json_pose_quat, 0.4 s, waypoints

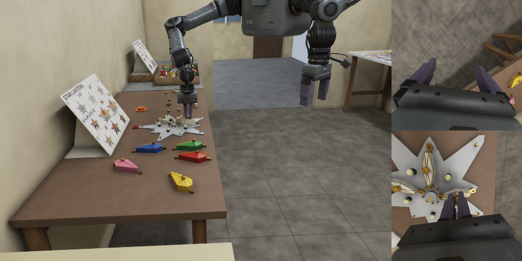R 441 -127 58, 0 0 -100, -80 60 0, 12. L 300 450 244, 0 0 -100, 100 0 0, 94. Base. Camera 1183 987 545, -53 -75 -39, -81 59 -4
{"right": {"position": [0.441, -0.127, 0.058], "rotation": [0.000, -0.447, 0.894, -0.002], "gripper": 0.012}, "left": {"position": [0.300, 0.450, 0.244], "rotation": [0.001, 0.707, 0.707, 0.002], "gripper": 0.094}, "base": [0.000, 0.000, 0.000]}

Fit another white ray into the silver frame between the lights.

{"right": {"position": [0.441, -0.127, 0.046], "rotation": [0.001, -0.447, 0.895, -0.002], "gripper": 0.000}}
